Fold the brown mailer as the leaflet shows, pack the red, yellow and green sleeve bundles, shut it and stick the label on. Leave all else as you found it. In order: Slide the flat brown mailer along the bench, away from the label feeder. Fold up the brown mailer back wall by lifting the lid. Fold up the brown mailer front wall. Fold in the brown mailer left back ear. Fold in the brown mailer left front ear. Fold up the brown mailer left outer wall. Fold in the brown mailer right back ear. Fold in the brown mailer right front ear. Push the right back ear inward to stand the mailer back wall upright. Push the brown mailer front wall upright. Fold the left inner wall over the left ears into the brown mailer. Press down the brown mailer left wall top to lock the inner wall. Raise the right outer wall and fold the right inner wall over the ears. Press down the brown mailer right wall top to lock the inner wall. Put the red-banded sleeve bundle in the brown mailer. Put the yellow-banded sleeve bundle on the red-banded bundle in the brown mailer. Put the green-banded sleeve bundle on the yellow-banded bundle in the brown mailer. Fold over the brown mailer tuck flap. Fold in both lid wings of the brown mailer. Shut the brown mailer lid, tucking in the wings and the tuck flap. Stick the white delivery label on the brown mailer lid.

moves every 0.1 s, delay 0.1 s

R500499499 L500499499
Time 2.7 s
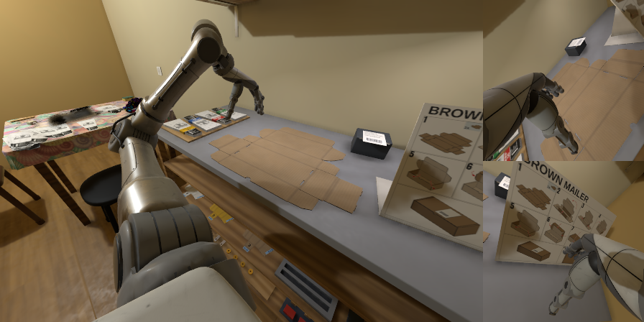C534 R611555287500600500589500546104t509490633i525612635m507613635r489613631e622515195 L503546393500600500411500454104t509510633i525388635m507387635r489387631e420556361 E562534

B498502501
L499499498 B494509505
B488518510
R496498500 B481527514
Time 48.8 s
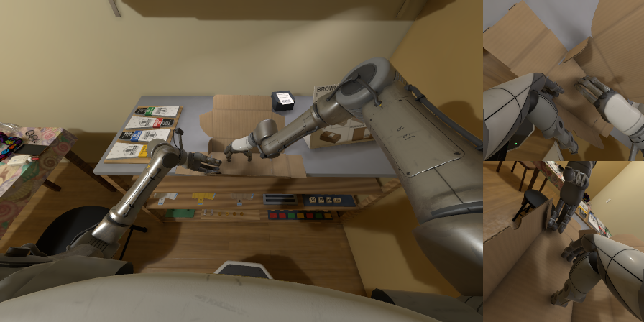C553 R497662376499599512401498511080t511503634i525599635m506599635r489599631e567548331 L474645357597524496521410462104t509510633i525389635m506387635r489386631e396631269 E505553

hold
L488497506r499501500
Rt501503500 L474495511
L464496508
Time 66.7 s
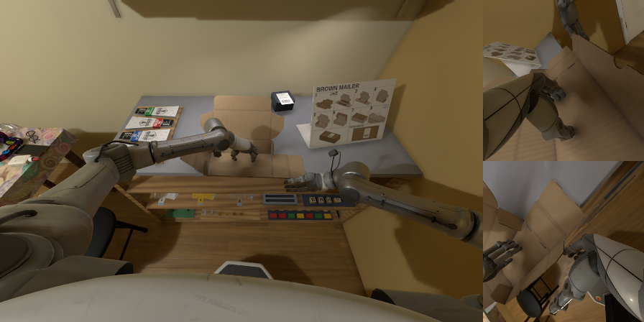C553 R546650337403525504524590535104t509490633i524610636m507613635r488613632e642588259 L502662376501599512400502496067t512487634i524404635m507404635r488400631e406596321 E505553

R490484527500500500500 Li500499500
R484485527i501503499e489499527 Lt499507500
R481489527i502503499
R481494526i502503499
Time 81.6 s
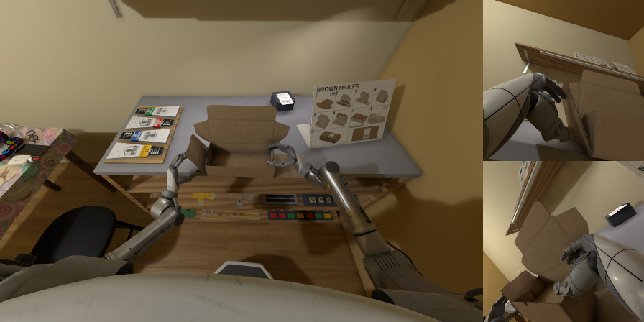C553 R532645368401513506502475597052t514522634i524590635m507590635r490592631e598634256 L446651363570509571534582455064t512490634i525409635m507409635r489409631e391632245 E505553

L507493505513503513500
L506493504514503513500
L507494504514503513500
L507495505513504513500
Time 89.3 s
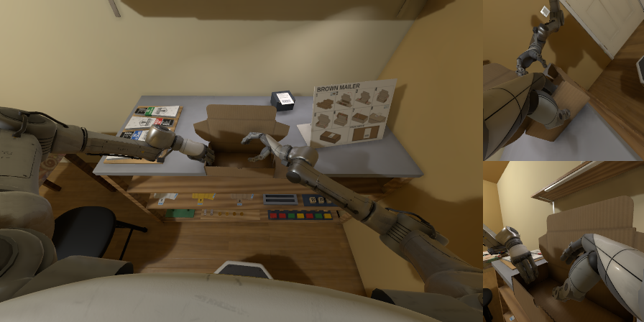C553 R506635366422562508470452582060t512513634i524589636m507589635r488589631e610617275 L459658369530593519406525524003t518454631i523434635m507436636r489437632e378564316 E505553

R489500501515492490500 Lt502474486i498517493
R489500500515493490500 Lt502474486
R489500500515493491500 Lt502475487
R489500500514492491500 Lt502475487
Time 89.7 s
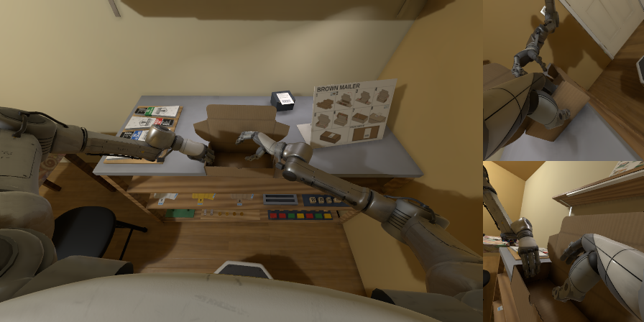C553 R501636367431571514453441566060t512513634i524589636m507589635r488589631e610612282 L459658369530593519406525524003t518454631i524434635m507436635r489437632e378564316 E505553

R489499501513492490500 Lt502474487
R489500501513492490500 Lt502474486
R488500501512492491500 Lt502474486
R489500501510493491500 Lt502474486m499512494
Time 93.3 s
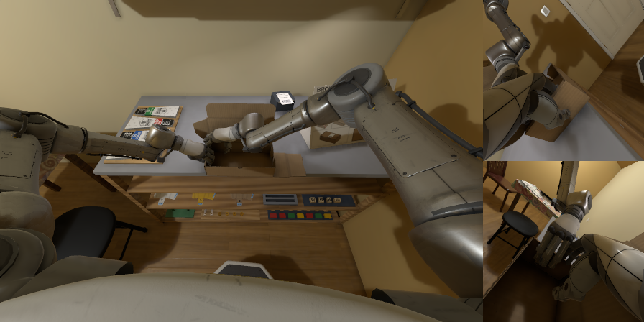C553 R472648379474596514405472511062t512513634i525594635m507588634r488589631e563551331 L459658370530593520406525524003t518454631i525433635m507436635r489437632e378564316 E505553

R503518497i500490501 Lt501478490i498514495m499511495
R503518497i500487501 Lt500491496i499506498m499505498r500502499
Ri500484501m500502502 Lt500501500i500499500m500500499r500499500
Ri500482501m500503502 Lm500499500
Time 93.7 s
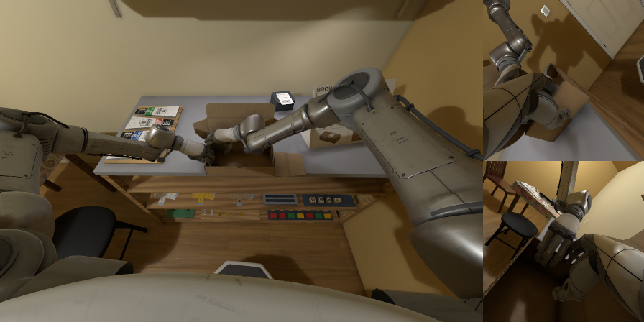C553 R472649379472595514405470511064t512513634i525598635m506587635r488589631e564553331 L459658370530593520406525524004t518455631i525433635m507436636r489437632e378565317 E505553

Ri500480500 Li500499500r500499500
Ri500479500 Lt500500499m500499500r500499500
Ri500478500m500504501 Lt500501500i500498500m500498500r500497500
Ri500477500m500505501 Lt499508501i500494500m500493500r500493500
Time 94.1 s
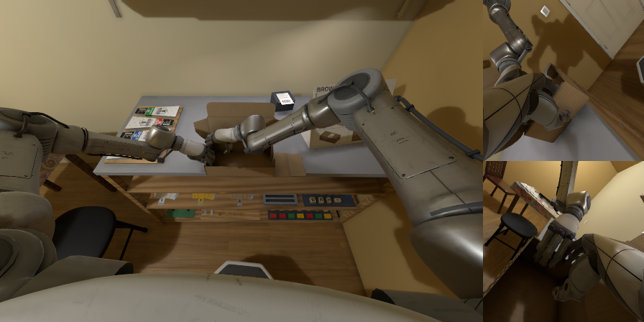C553 R472649379471595514405470511062t512513634i525596635m506586635r488589631e564553331 L459658370530593520406525524008t518457631i525431635m507434636r488435632e378565317 E505553

Ri499476500m500506501 Lt497516502i500490500m500491500r500491499
Ri499474499 Lt497519502i500489500m500490500r500488499
Ri499473499m500507501 Li500493500m499493500
Ri499472499 Li500498500
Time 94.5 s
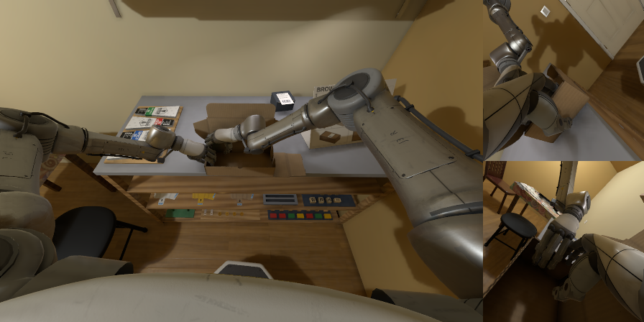C553 R472649379471595514405469511062t512513634i525596635m506586635r488589631e564553331 L459658370530593520406525524035t515473633i525420635m507424636r488424631e378565317 E505553

Ri499471498m500508501 Li500501500
Ri499469498m500509501 Li500502500
Ri499468498
Ri499467497m500510501
Rm500511501
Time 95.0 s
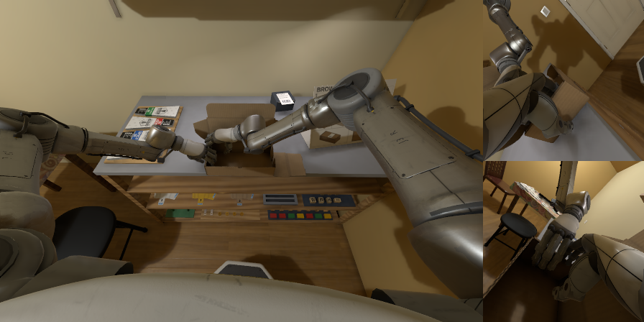C553 R472648379471595514405469511061t512513634i525595635m506585635r488589631e564553331 L459658370530593520406525524040t514477634i525421635m506421636r488421631e378565317 E505553

Ri498468496m500512501
Ri498468496
Rm500513501
Ri498467495
Rm501514501
hold
Ri498467495m501515502
R503512496i498466495m501516502
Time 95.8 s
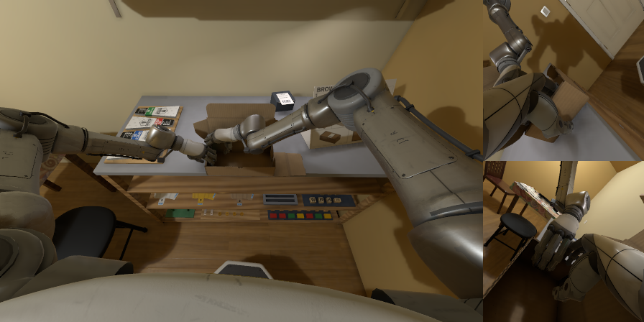C553 R472648379471595514405469511060t512513634i525593635m506586634r488589631e564553331 L459658370530593520406525524040t514477634i525421635m506421636r488421631e378565317 E505553

R501505496
R500498496500499494500i498466494m501517502
R501491496t500498500i498470494m501519501r500502500
R509486495499500497500i498474494m501522502
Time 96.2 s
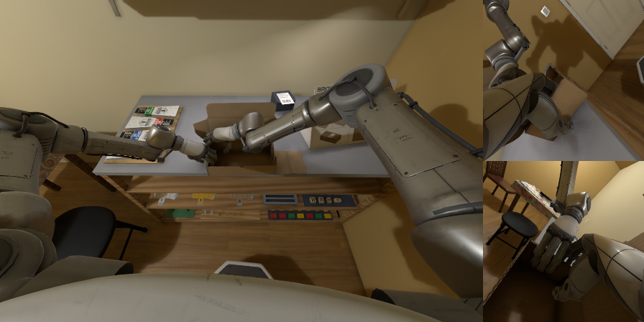C553 R472646378474596514405472511057t512513634i525582636m507590635r488589631e565551330 L460658369530593519406525524041t514477634i525420635m506421636r488421631e378564316 E505553

R520483494499502500500i499489497m500499500
R535481491498504503500i501516504m499489500
R548481489497506506500t500499500i501526505m499487499e554494490
R553482488496507507500i501524503e557497485 L502488499
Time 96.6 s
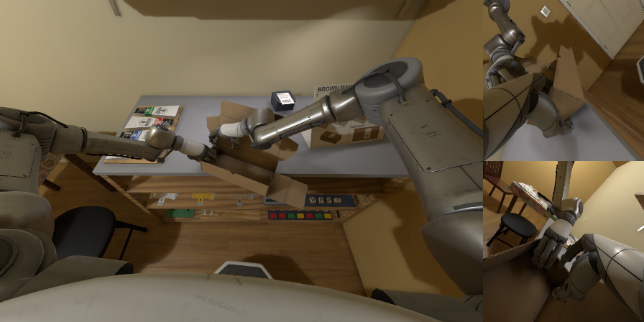C553 R482639376473595513406471515056t512511634i524572634m507596636r488591631e577547328 L460658369530593520406525524040t514477634i525421635m506421636r488421631e378564315 E505553

R552483487494508508500i500513501 L501473500
R543488486493510509500i500505500 L500462501
R533493487493511509500i500502500 L500459501t500501501i500499500m500499500r500498500
R525498489493511508500 L506464501499499501500t499505501i500495500m500495500r500495500
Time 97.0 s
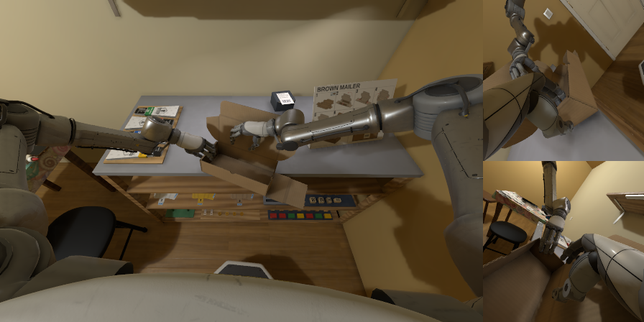C553 R502633372463592509413462531064t512511634i525590635m506591635r488591631e603550319 L459646369530593520406525524040t514477634i525421635m506421636r488421631e376557315 E505553

R520499490493510507500 L513473501498497503500t499508500i500492500m500492500r500492500
R518501491493510508500 L523486499497496505500t498510500i500490500m500490500r500490500
R518501492492511508500 L530495499497494507500t498511500i500489500m500489500r500489500
R518502491491513509500 L534500498497493508500t498511500i500489500m500489500r500489500
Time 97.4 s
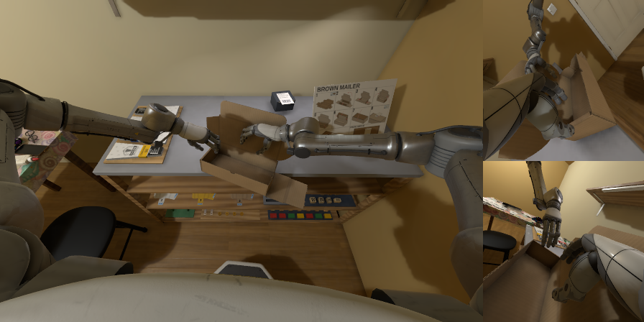C553 R511633369454588506424457548065t512511634i525591635m506591635r488591631e618568305 L466637370524595518404520518059t512486634i525412636m506412636r488411631e377547317 E505553

R518503490492514510500 L534500497497493508500t499509500i500492500m500491500r500491500
R518504490492514510500 L534500497497493508500r500495500
R518503490491514510500 L534501498497493508500
R517503491490514510500 L530505499497494508500
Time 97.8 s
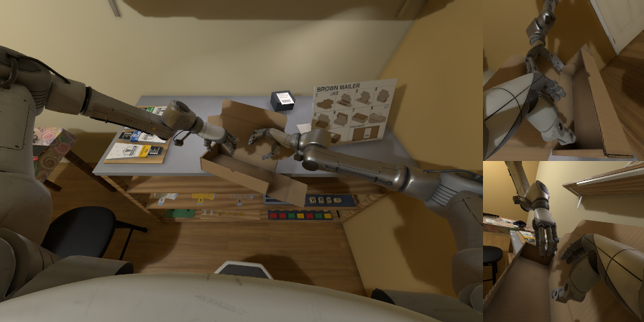C553 R518633365443582506442455568065t512511634i525591635m506591635r488591631e625588289 L480637369510598515401509507079t511497634i525402636m506401636r488401631e389540327 E505553

R517504491491514510500 L525509498497495507500
R517504491491514509500 L517519499498496504500
R517504490491514509500 L508531499500498502500
R516503490491514510500 L502536498
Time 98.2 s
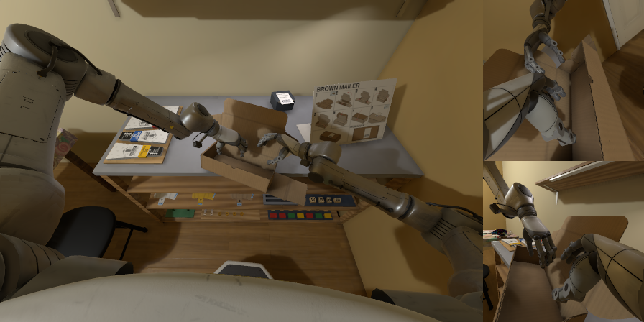C553 R525635362433574508464459584065t512511634i525591635m506591635r488591631e625603272 L489644369500599512400500500080t511497634i525402636m506401636r488401631e404536334 E505553

R516503491491514510500 L499532498
R516503490491514509500 L499520499
R517504490490514509500
R517503490491514509500
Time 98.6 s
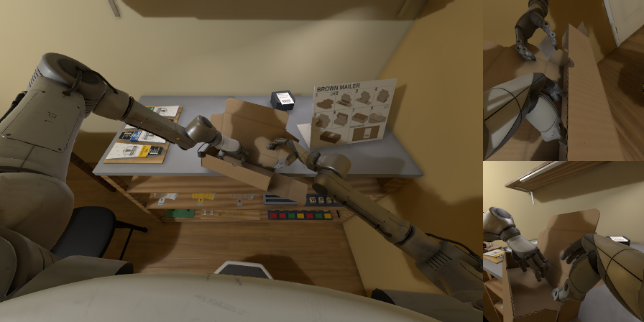C553 R533636358425565513488468594065t512511634i525591635m506591635r488591631e622616256 L489656369500599512400500500080t511497634i525402636m506401636r488401631e406548335 E505553

R516503490491514509500
R515503491491514509500
R515503491491514509500
R515504491492513509500
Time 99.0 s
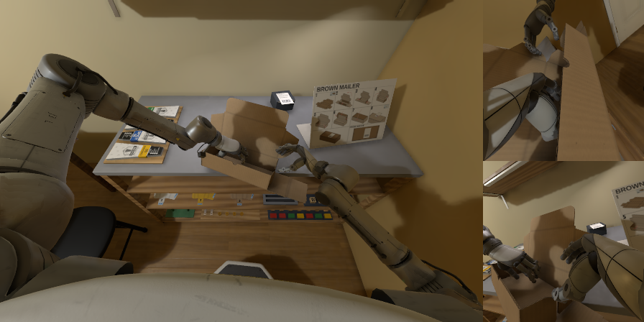C553 R540637355420557521512482598065t512511634i525591635m506591635r488591631e615626242 L489656369500599512400500500080t511497634i525402636m506401636r488401631e406548335 E505553

R514504490493512509500
R513505490493512509500
R512506491494511508500
R511506491495511507500
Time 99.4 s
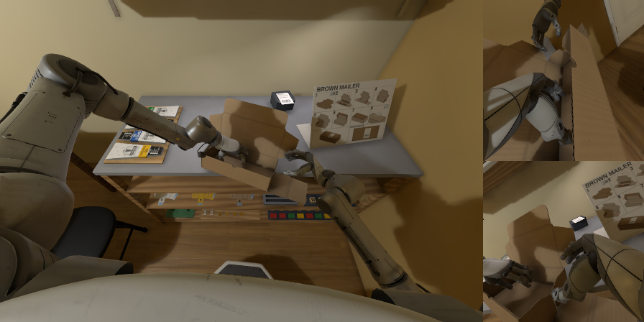C553 R546639351418548530532496595065t512511634i525591635m506591635r488591631e606633230 L489656369500599512400500500079t511497634i525402636m506401636r488401631e406548335 E505553

R511506491495510507500
R512508490496511508500
R512511488496512509500
R513516485498513511500
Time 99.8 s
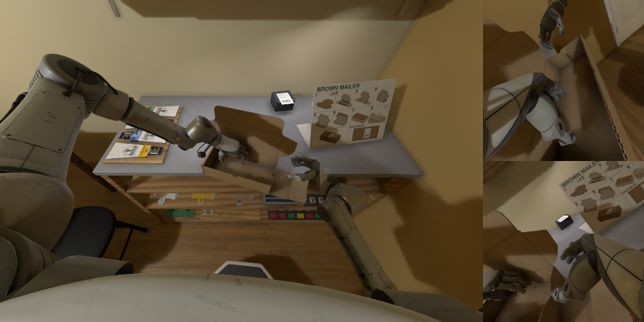C553 R552642348418541540547507588065t512511634i525591635m506591635r488591631e597637220 L489656369500599512400500500079t511497634i525402636m506401636r488401631e406548335 E505553

R514521483500514512500
R513528481503514512500
R510533481506514511500
R508536484507512509500
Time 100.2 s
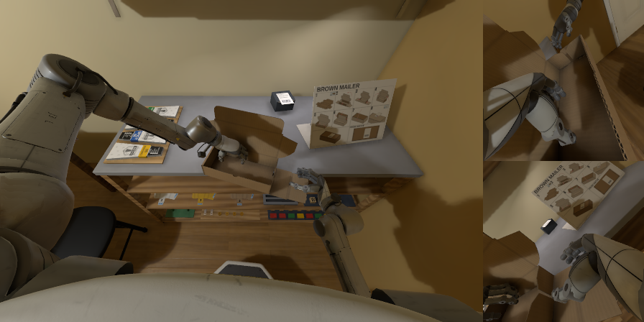C553 R558652341422526557561515577065t512511634i525591635m506591635r488591631e581640206 L489656369500599512400500500079t511497634i525402636m506401636r488401631e406548336 E505553

R506537488506509507500
R503536495503505504500r500501500
R501533500
R501521502
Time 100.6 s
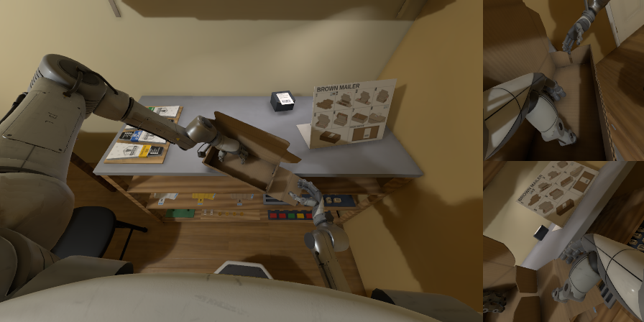C553 R560667338427514567568515571065t512511634i525591635m506591635r489591631e573640200 L489656369500599512400500500079t511497634i525402636m506401636r489401631e406548336 E505553

Rr500501501
R499501500r499502501
hold
hold
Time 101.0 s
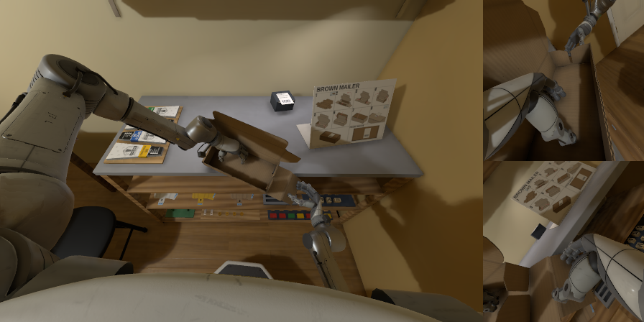C553 R560671339427515567569515571065t512511634i525591635m506591635r489591631e574640202 L489656369500599512400500500079t511497634i525402636m506401636r489401631e406548336 E505553

R500497499 L500504499
R501494499 L500509499
R501493499 L500511499
R501493500r500502500 L500511499
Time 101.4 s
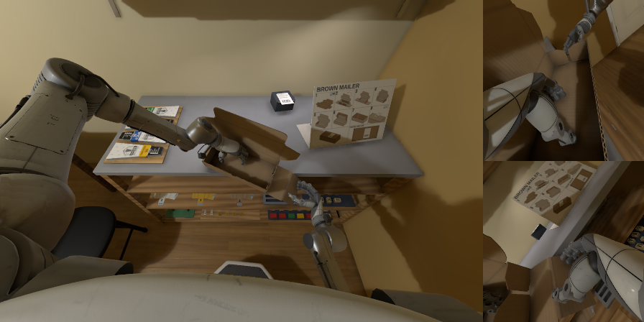C553 R560669338427515567569516571065t512511634i525591635m506591635r489591632e573640201 L489658369500599512400500500079t511497634i525402636m506401636r488401631e406550336 E505553

R501493500r500503500 L500510500
R501493499 L500510499m501500500
R501493499 L500510498
R501493499r499502500 L500509499i500499500
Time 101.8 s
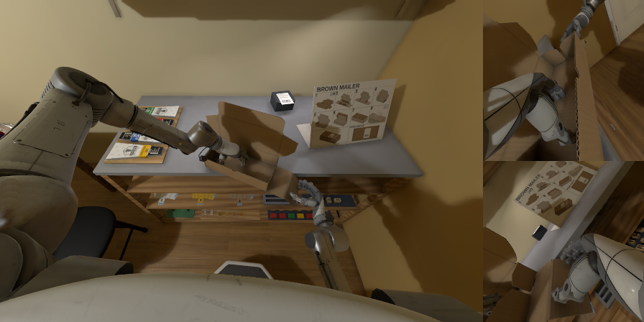C553 R561667338427515567569516571065t512511634i525591635m506591635r489592631e573640200 L489662369501599512400501499079t511497634i524402635m507401636r488401631e407554336 E505553

R501494499 L499508499
R503495499r499500500 Li501498500
R509496497r500498500 Lt500501500
R516497493 Lt500496500i500502501m499502500
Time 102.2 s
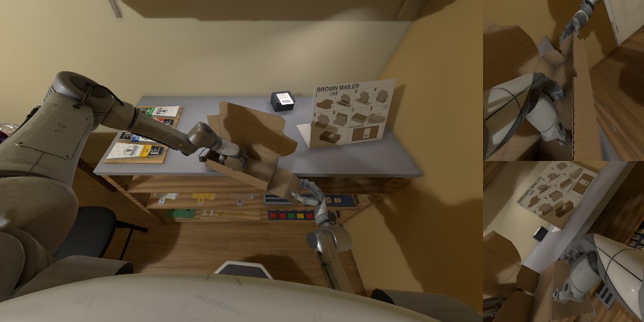C553 R562664338427515567569515571065t512510634i525591635m506591635r488594631e574640200 L490663370502599512400502500079t511497634i524402635m507401636r488401631e406556336 E505553

R520498490 Lt500491500i500505500m499503499
R521498490r500499500 Lt500490500i500506500
R521498490 Lt500491500i500505500m500502500
R521498490 Lt500493500i500503501m500500501
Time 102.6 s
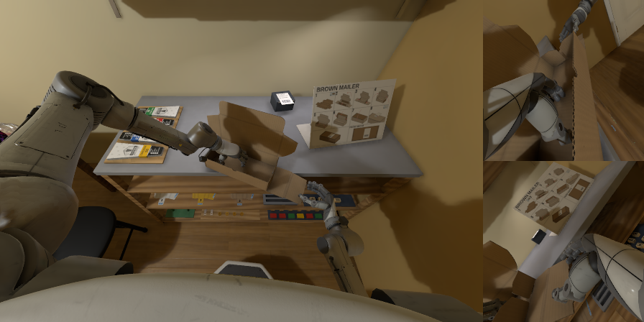C553 R571663334427515567569516571065t512510634i525591635m506591635r489592631e582637197 L490662370502599512400502500076t511495634i524403635m506404635r488401631e406556336 E505553

R520498490 Lt500496500i500502501m500499500
R518498491 Lt500498500i500501501
R511499495 Lt499500500i500500501m500498500
hold
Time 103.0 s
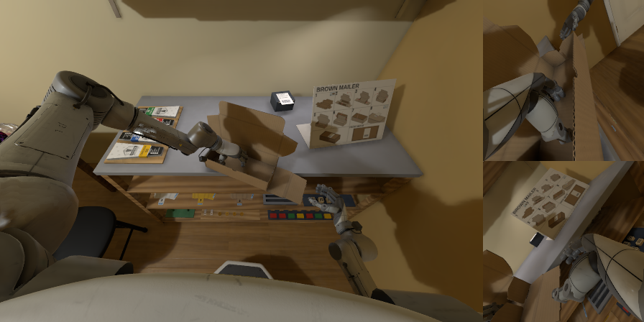C553 R579663330427515567568515571065t512510634i525591635m506591635r489592631e591633194 L490662370502599512400502500074t511493634i524403635m506403635r488401631e406556336 E505553

R500500500 Lt500501500
Li501499500
Lt500502500
hold
R500499501
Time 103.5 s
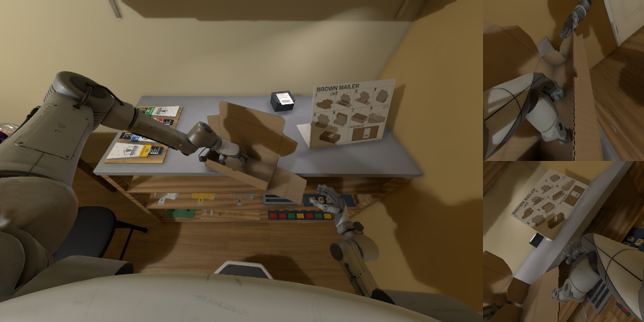C553 R579663330427515567568516571065t512510634i525591635m506591635r489592631e592632193 L490662370502599512400502500075t511493634i524403635m506402635r488401631e406556336 E505553

R499500502
R499500502
Li500498500
hold
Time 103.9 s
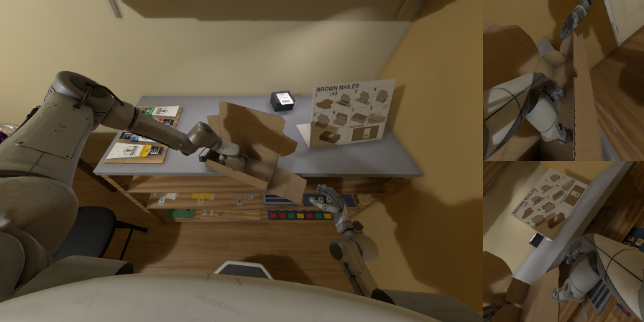C553 R579663331427515567568516571065t512510634i525591635m506591635r489592631e592632194 L490662370502599512400502500075t511494634i524404635m506402635r488401631e406556336 E505553

hold
L499507499
L499506499
L499506499500498502500
L498506499500496502500
L498506498500493502500
L498506498500490502500
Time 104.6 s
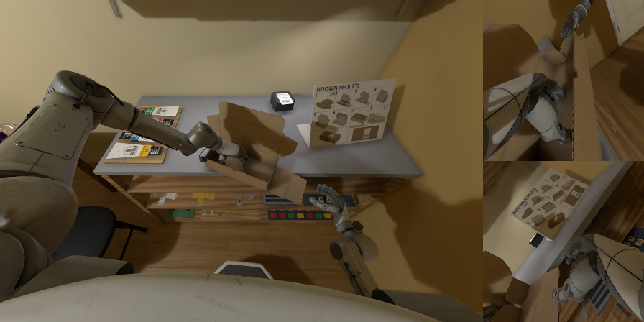C553 R579663330427515567568516571065t512510634i525591635m506591635r489592631e592632194 L489662370502599512400502497076t511494634i525403635m506402635r488401631e406556336 E505553

L498506499500487502500
L498506500500485502500
L498507500501484502500
R498501500 L497507500501484502500
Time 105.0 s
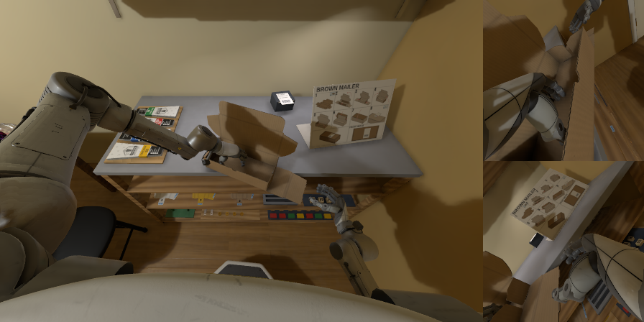C553 R579663331427515567568516571065t512510634i525591635m506591635r489592631e592632194 L489662369500599511402502481078t511496634i526402635m506402635r488401631e404556335 E505553

R490506502 L497507499500485502500
R481512505500499500500 L498507499500487502500
R475516507 L498507500500491502500
R474516508500499500500 L498507500500494502500
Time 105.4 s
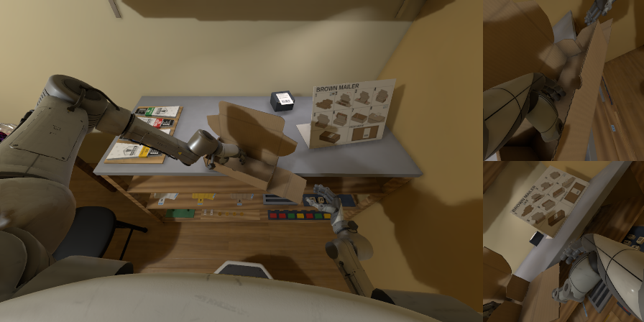C553 R575666332427515566568516572065t512510634i525591635m506591635r489592631e589634196 L489662369497599511408502462079t511496634i526400635m506402635r488401631e403557334 E505553

R476511510500499500500 L498507500500496502500
R480507512
R482503514
R484500514
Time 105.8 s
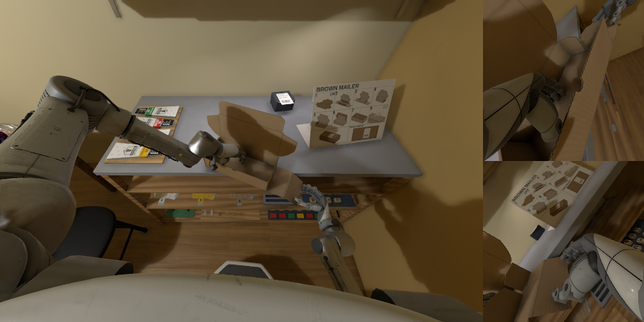C553 R565671336426515566567516572065t512511634i525591635m506592635r489592631e581638200 L489662369497599511409502458079t511496634i526401635m506402635r488401631e402558334 E505553

R490500509
R495500505
R498499502
hold
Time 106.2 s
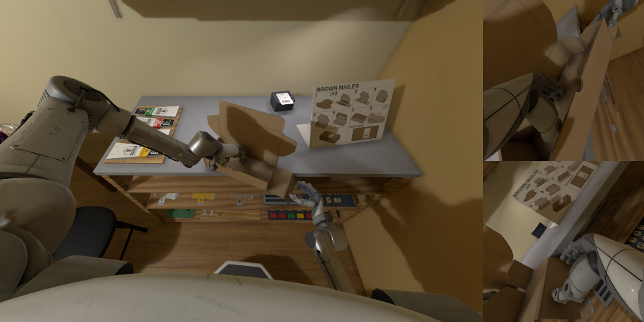C553 R561671340426515565567516573065t512510634i525591635m506591635r489592631e578640204 L489662369497599511409502458079t511496634i526401635m506402635r488401631e402558334 E505553

R500499500
R506500494
R512502488
R515503484
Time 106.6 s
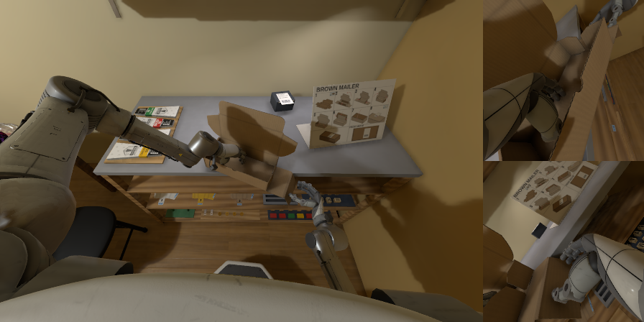C553 R562671339426515565567516573064t512511634i525591635m506591635r489592631e579640203 L489662369497599511409502458079t511496634i526401635m506402635r488401631e403558334 E505553

R514504482
R509506480
R502508479
R496510477
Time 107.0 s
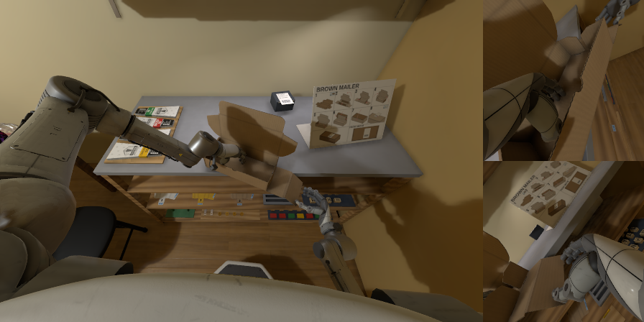C553 R567673331426515566567516572064t512511634i525591635m506591635r489592631e585636197 L489662369497599511409502458079t511496634i526401635m506402635r488401631e402558334 E505553

R493511476t500499500
R492512477
R493510481
R496506489
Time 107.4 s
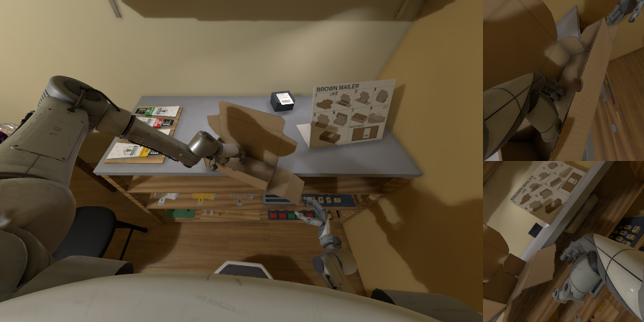C553 R565679320426515566567516572065t512510634i525591635m506591635r489592631e585633189 L489662369497599511409502458079t511496634i526400635m506402635r488401631e403558334 E505553

R498502496
hold
hold
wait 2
Re507498501
